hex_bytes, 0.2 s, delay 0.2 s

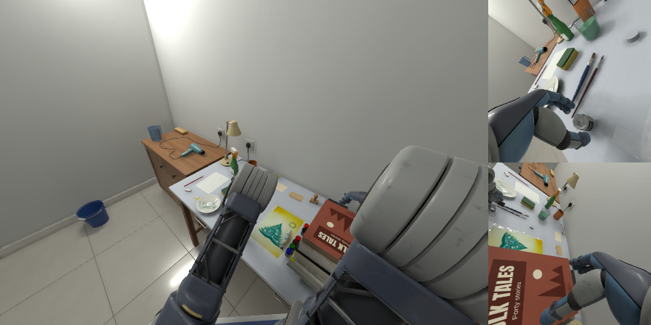R 359 449 363, 0 100 0, -5 0 100, 81, tips 13 -10 103, 18 89 104, 3 90 105, -11 90 102. L -62 747 547, 0 100 0, 45 0 -89, 46, tips 13 -10 105, 20 -68 106, 5 -69 105, -8 -34 55. Camera 796, 0 56 83, 100 0 0

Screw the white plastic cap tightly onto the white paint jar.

8008008008008008000008008008008008008008008008008008008007F780B79E8008008006EC800800800800800800800800800800800800
